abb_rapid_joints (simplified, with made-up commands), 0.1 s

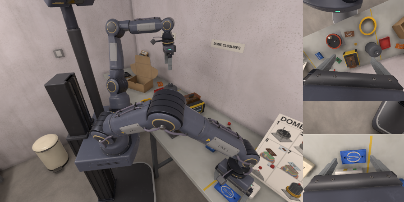R joints 23 46 3 75 -26 54 -37, 536 -400 900, 0 0 -100, -51 86 0, 104. L joints -30 8 -12 87 -17 92 19, 397 194 1234, 0 0 -100, 0 100 0, 110. Torso joints 574. Base. Camera 233 -689 1548, 4 84 -54, 99 -9 -7
T_ROB_R: MoveAbsJ [23.0,46.5,2.7,75.5,-25.9,53.6,-36.9], v10, fine, tool0;
T_ROB_R: g_MoveTo 103.8;
T_ROB_L: MoveAbsJ [-29.9,7.7,-11.6,87.0,-17.5,91.9,18.8], v10, fine, tool0;
T_ROB_L: g_MoveTo 110.0;
Set_torso [574.0];
Set_base [0.0,0.0,0.0];

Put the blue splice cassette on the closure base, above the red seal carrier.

T_ROB_R: MoveAbsJ [22.9,46.8,2.6,75.6,-26.1,53.0,-36.6], v40, fine, tool0;
